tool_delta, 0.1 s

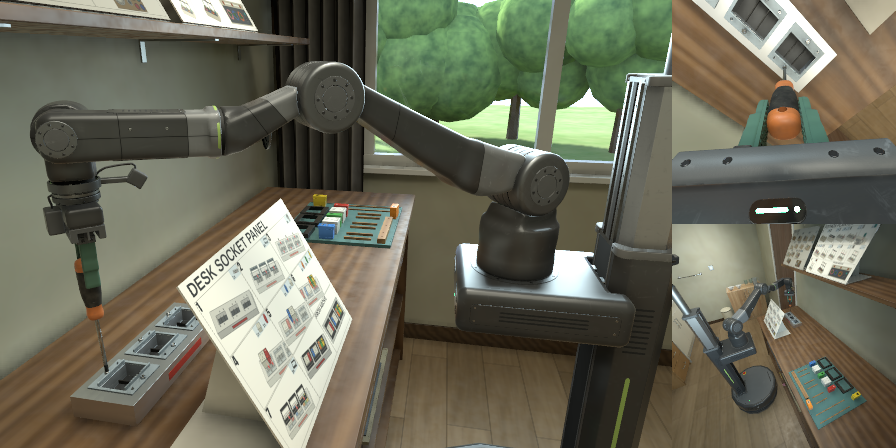R -381 321 708, -1 100 0, 57 0 -82, 31. Base. Camera 541, 0 32 95, 100 0 0

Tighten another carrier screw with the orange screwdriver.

R500499501499501536491 B500500500
